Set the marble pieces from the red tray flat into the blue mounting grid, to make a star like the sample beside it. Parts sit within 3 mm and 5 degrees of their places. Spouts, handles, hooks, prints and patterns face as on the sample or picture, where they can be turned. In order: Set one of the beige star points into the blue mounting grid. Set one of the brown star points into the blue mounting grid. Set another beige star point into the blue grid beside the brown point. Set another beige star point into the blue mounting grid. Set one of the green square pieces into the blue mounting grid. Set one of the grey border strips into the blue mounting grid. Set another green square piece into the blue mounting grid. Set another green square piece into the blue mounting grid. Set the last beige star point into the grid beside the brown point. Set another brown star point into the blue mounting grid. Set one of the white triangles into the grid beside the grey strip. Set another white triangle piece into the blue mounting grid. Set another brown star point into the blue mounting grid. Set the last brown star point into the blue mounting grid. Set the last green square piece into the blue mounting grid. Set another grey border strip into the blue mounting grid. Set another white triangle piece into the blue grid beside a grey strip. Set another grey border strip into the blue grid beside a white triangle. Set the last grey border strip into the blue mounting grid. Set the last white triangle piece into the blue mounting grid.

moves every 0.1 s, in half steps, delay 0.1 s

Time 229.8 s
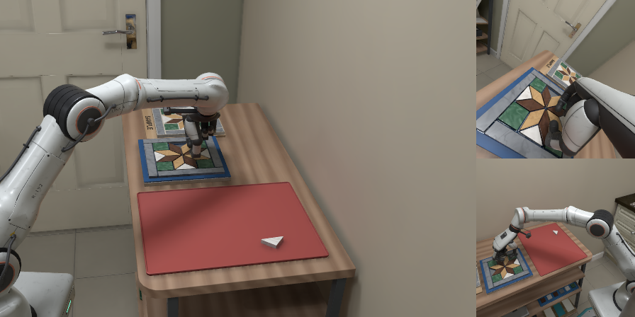C530 R481709614501600502478498597012t524543654i525590656m509562605r486557594l470555584e423627506

R552498411
R552498411
R552498411497498500500
R551498413
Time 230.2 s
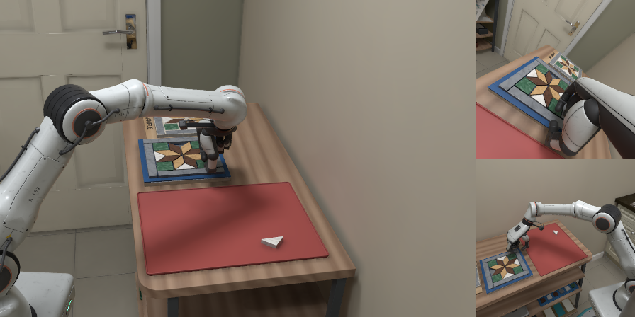C530 R493709594501600502477499597012t524543654i525590656m509562605r486557594l470555584e426625498

R551498413
R552498411
R552498411499498502500
R554498409
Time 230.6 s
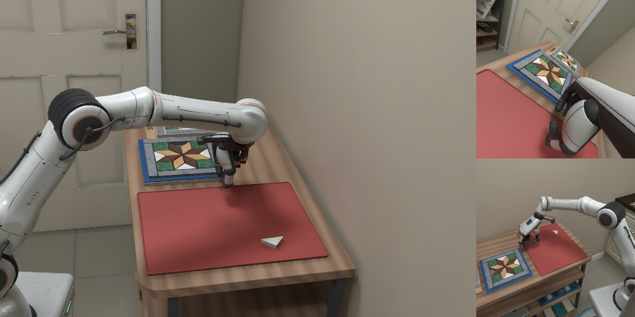C530 R505709575501600501476499597012t524543654i525590656m509562605r486557594l470555584e431625492

R554498409497498500500
R552500411
R551500413497498500500
R552498411
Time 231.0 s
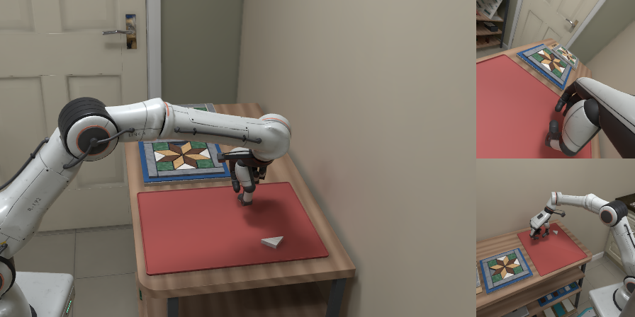C530 R516709558501600501475499597012t524543654i525590656m509562605r486557594l470555584e435626487

R552498411
R551502413
R545506423500498500500
R540512432
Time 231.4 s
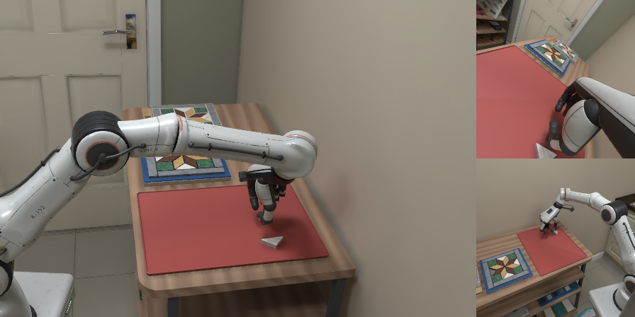C530 R529710536501600501474499597012t524543654i525590656m509562605r486557594l470555584e444632479

R529516449
R520518462
R512516476
R507516485
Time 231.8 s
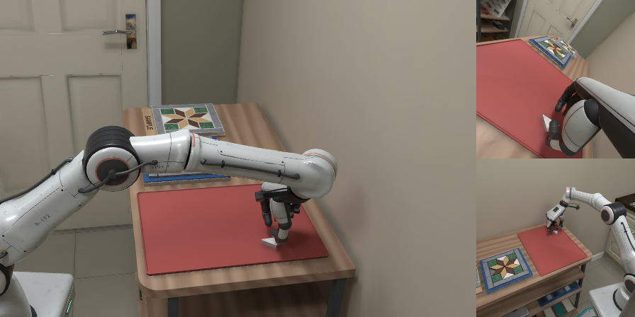C530 R535714526500600501473499596012t524543654i525590656m509562605r486557594l470555584e448636476

R502508491
R499502494498500499500
hold
R498498499
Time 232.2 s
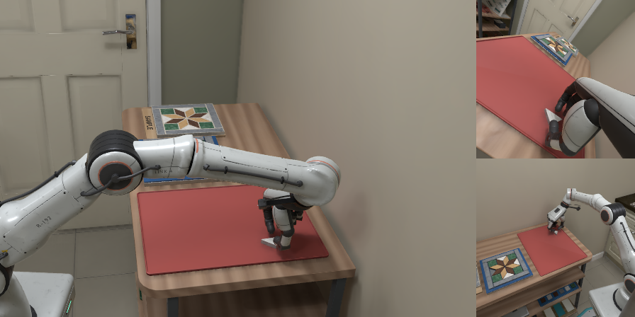C530 R536716524501600501473500596012t524543654i525590656m509562605r486557594l470555584e449637476

hold
hold
R497504500t500497500i499503500
R497512500500498500500t500496500i499504500
R498514499
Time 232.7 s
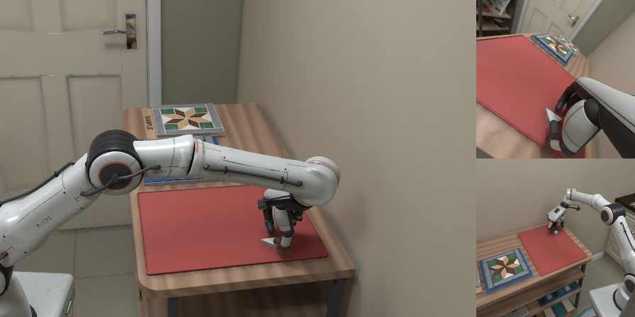C530 R536717525501600500473500596014t524542654i524592656m509562605r486557594l470555584e449637476

R498512499500500500500
R498508499
R498504499
hold
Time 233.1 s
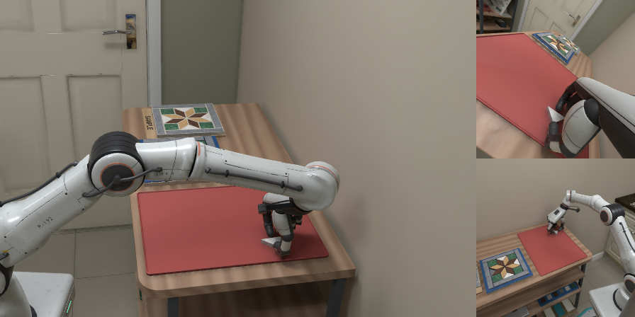C530 R536720525500600500473500596018t524539654i524594657m509562605r486557594l470555584e449638476

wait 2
Rt500508500i500495500
hold
Ri501495500
Rt500497500i500499500
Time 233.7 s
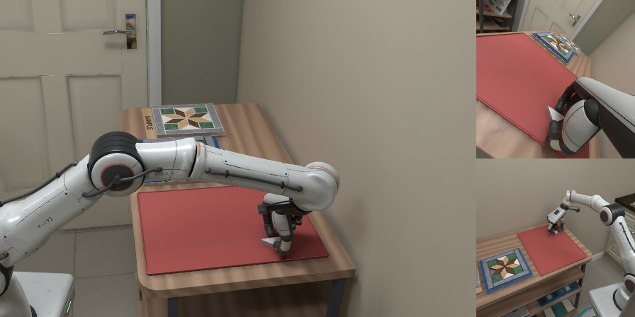C530 R536720525501600500473500596011t524545655i524591657m509562605r486557594l470555584e449638476

Rt501500498i501497498m500500499r500500499l500500499
Rt501503498i501494497m500500495r500500496l500500497
Ri501495498l501500496
Rm500500495r500500496l501501496
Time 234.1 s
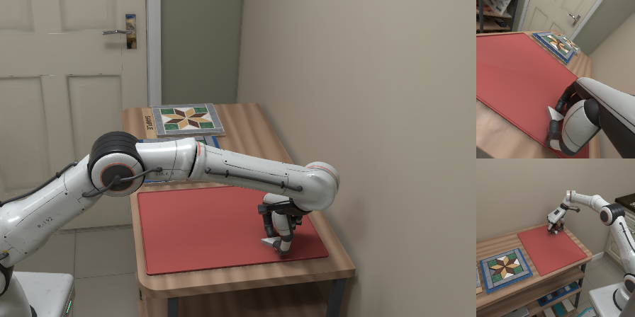C530 R536720525501600500473500596011t525543654i525590656m509562602r486557592l470555582e449638476

Rt500505498i500495498m500500495r500500496l501501496
Rt500506498i501494498r500500496
R497496497t500507498i501493498m500500496r500501496l501501497
R497490497m500500496r500501496l500501497
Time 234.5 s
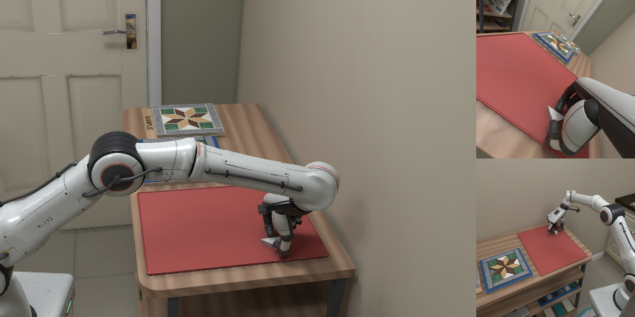C530 R536720525501600500473500596011t525543654i525589656m509562597r486557587l470556578e449638476

R497478500
R496466505i501493497m500500496r500501496l500501497
R489460514
R481464526m500501497r500501497l500501498
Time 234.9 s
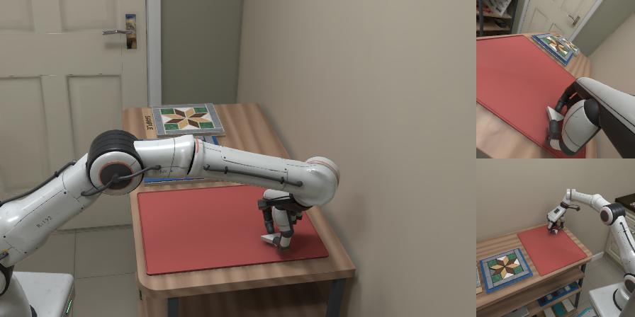C530 R535715525501600500473500596011t525543655i525589657m509562592r486558582l469558574e448636477

R473472542
R463482558m500502498r499502498l500501499
R453488573500502500500
R448494582
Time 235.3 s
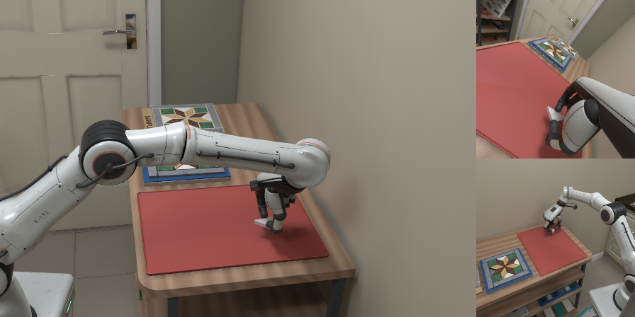C530 R529710536501600500473500596012t525543655i525589657m509563589r486559580l469559573e442631481

R446496588r500502499
R445496586
R445496586503502500500
R445498586
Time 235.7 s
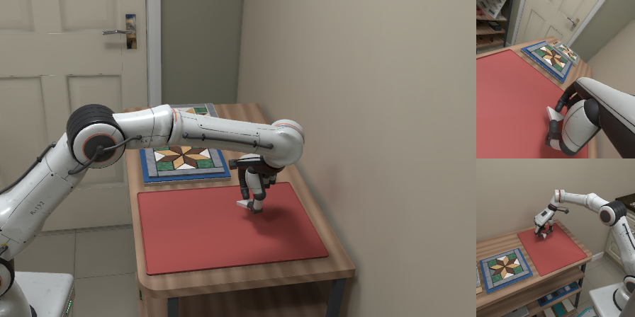C530 R517709556500600499474501597012t525543655i525589657m509564589r486561579l469559572e435627488

R445498589
R446496588501502498500
R445496586
R445496586503502500500
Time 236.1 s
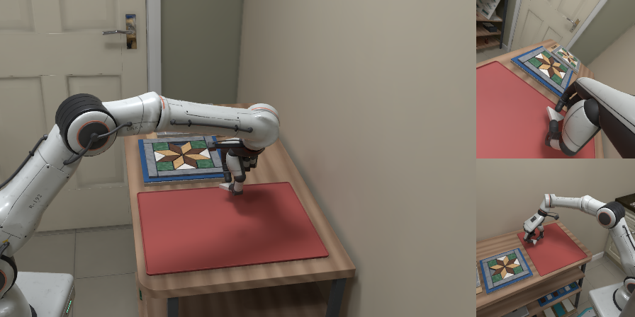C530 R505709576501600499475501597012t525543655i525589657m509564589r486561579l469559572e430626494

R446498588
R446498588
R445498589503502500500
R446496588
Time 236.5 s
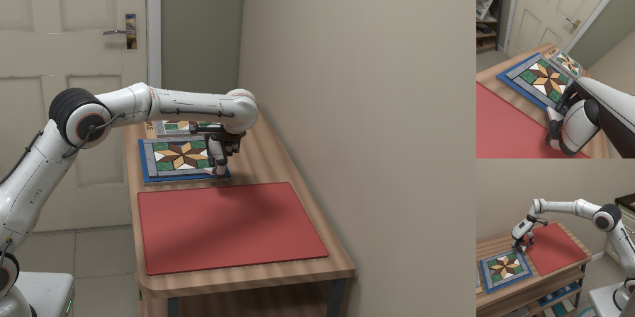C530 R493709596500600500476500597012t525543655i525589657m509564589r486561579l469559572e426627502

R446496588
R447498586501502498500
R445498589
R445498589
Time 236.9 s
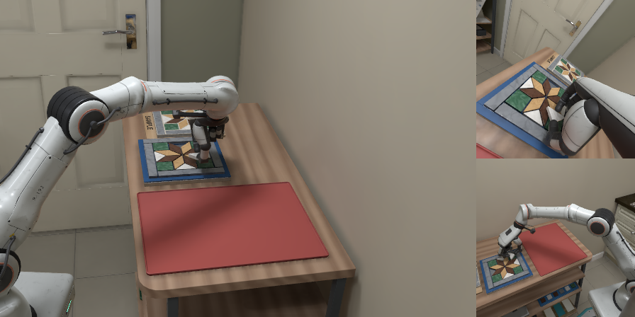C530 R481709616500600499478501597012t525543655i525589657m509564589r486561579l469559572e424631511

R449500585
R457504571503502500500
R467506556
R473508542
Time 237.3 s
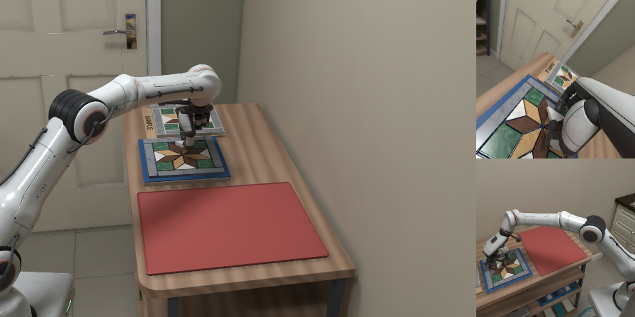C530 R471710633500600499479501598012t525543655i525589657m509564589r486561579l469559572e422637520

R482508529
R489508517
R495504509
R497502503
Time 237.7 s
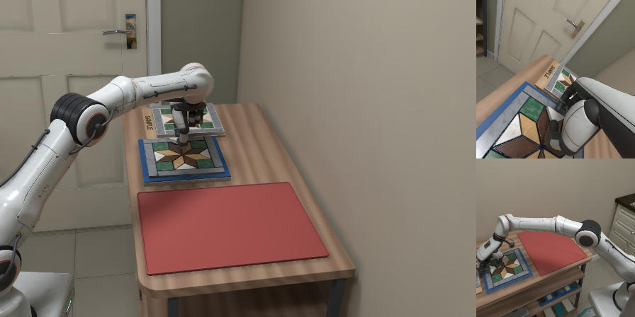C530 R467712639500600500479500598012t525543655i525589657m509564589r486561579l469559572e421639523

R497500500
hold
hold
hold
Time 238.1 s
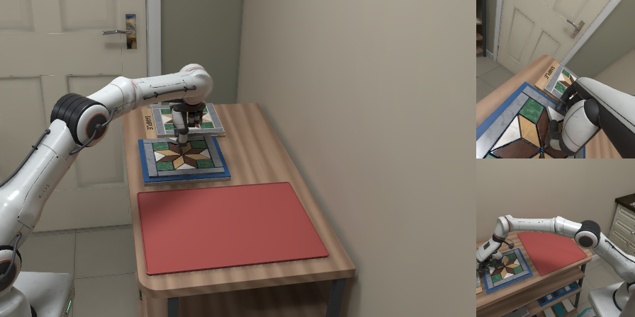C530 R467713640500600500479500598012t525543655i525589657m509564589r486561579l469559572e421639523

R500500497
R500502497
R500506497
R498508499
R498508499
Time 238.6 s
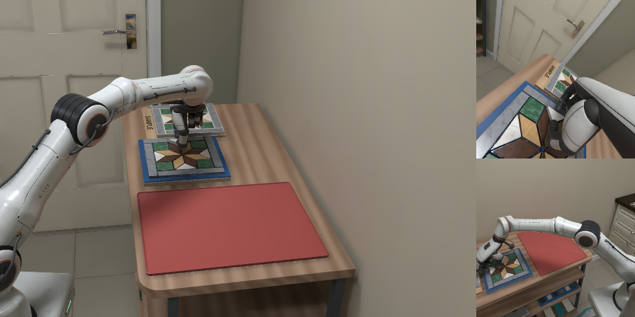C530 R467714640500600500479500598012t525543655i525589657m509564589r486561579l469559572e421640523

R498506499501498498500
R500504497
R500502497500500500500
hold
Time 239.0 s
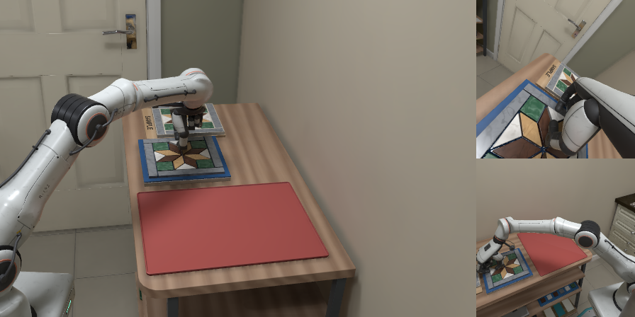C530 R467716640500600501478499598012t525543655i525589657m509564589r486561579l469559572e422640523

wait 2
Rt500504499i501497499
Rt500501500i500499500
Rt500499500i500501500
Rt500498500i500502500
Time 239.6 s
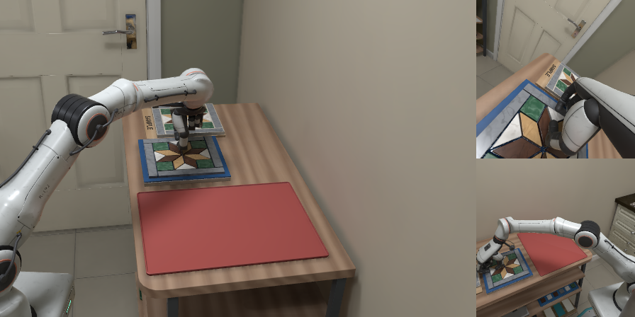C530 R467716640500600501478499598012t525543655i525589657m509564589r486561579l469559572e422640523

Rt500497500i500503500
Rt500496500i499504500
Rt500496500i499505501
Rt500496500
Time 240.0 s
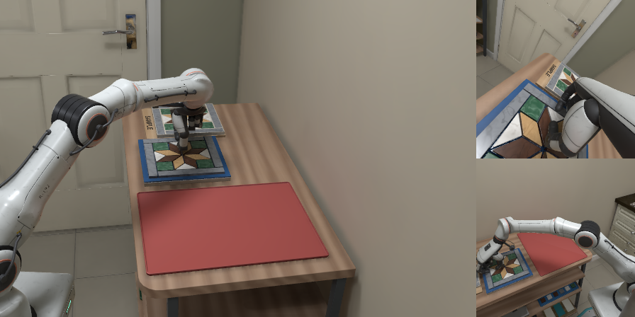C530 R467716640500600501478500598017t524540655i524592656m509564589r486561579l469559572e422640523

Rt500497500i499504501
Rt500499500
R498496499
R498490499t500501500
R498464499t500501500
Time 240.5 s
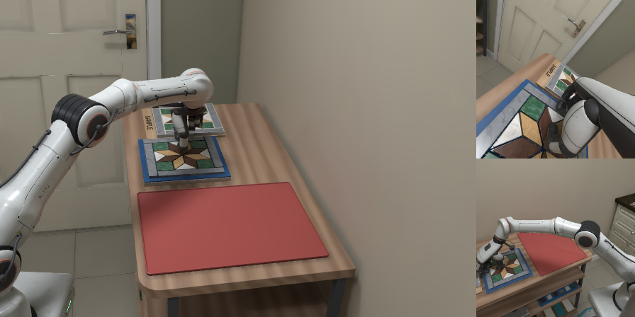C530 R467716640500600501478500598021t524538655i524595656m509564589r486561579l469559572e422640523

R501424496t500501500i500499500m500499505r500498503l501498503
R506406492t500501500m500499508r500499505l501497504
R516414487m500499508r500495507l501497508
R525436482i500499500m500500509r500498508l500499505
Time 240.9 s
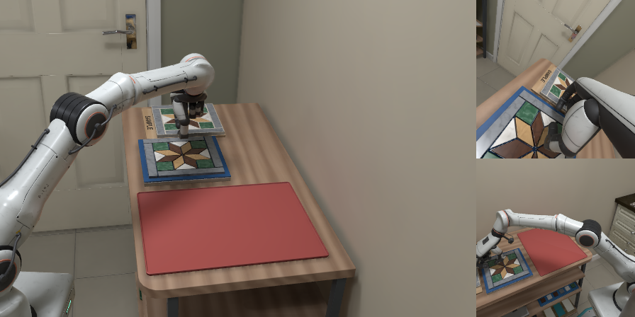C530 R469700639501600501478499598019t525539655i524595657m509563595r486559583l469557576e422639522

R536456475m499499508r500500506l500499503
R544476469m499499507r500501505l501500502
R546490466r500500503l501500502
R546496466r500500503l501500502
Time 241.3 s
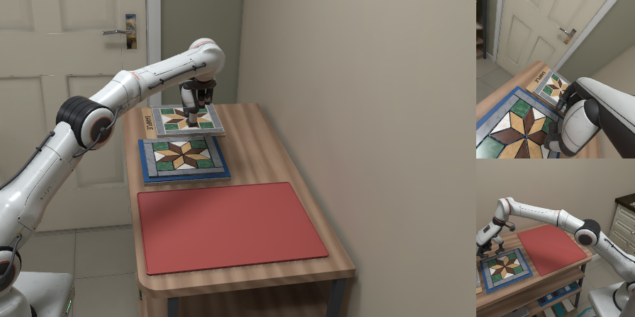C530 R477692633501600501478499598018t525539655i524594657m508561604r486558591l470556581e427641520

R542498467r500499502l500500503
R534500474
R524500481l500500502
R516498487
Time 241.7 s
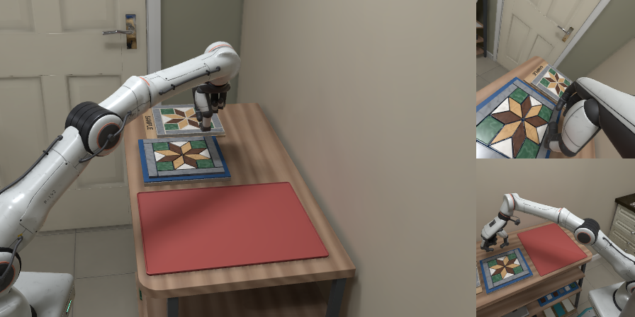C530 R486692628500600501478499598018t525539655i524594657m508561605r486557593l469556584e431643519

R509496489
R504498493
R501498496
hold
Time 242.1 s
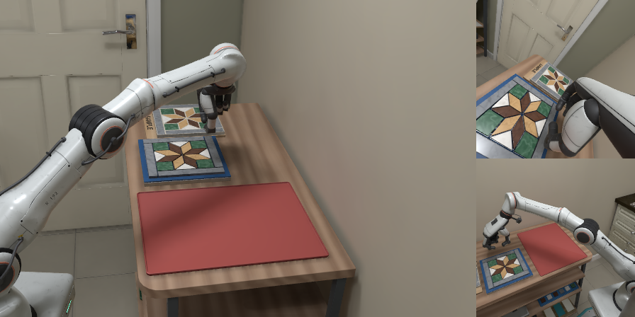C530 R488692626500600501478499598018t525539655i524594657m508561605r486557593l469556584e432644519

hold
hold
hold
hold
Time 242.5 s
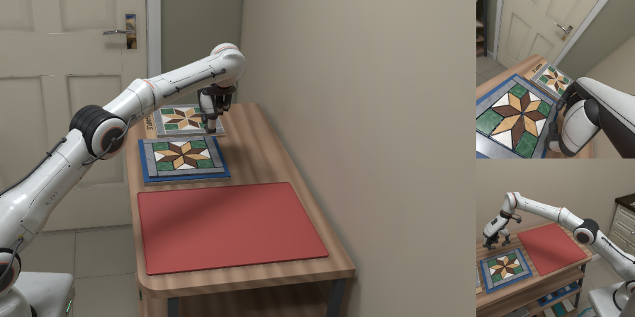C530 R489692626500600500478500598018t525539655i524594657m508561605r486557593l469556584e432644519

hold
hold
hold
hold
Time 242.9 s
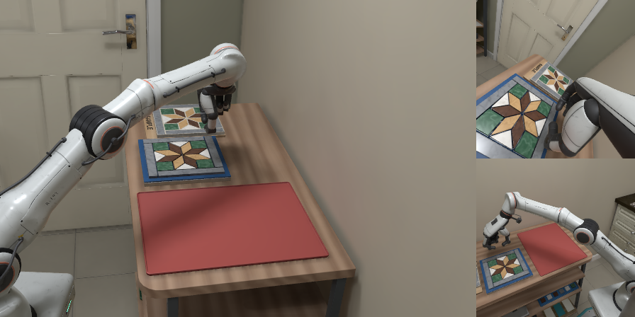C530 R489692626500600500478500598018t525539655i524594657m508561605r486557593l469556584e432644519

done
